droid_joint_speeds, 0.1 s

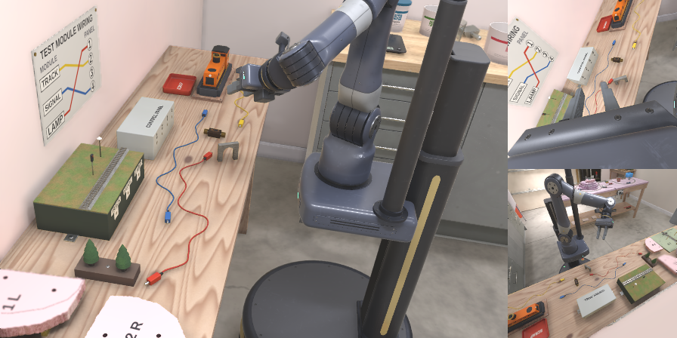R joints -62 10 94 -51 95 -51, 352 186 268, 58 -57 -59, -79 -56 -24, 33. Torso joints 453. Base. Camera 225 1281 771, 6 -84 -54, -99 -13 10

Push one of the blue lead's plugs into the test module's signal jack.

[0.28, -0.02, -0.26, 0.48, -0.36, -0.05, 0.70, 0.000, 0.000, 0.000, 0.00]
